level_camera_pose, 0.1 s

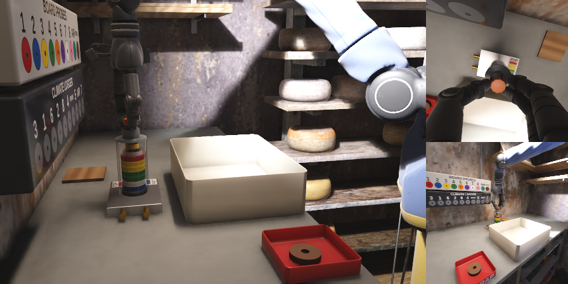R -188 160 867, 0 100 0, -35 0 94, 21, tips 0 -23 176, 15 21 178, -15 21 178. Base. Camera 1222, 0 24 97, 100 1 0
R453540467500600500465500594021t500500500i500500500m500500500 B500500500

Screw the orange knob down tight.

R453540467500600500510500599006t500509497i500491497m500490497
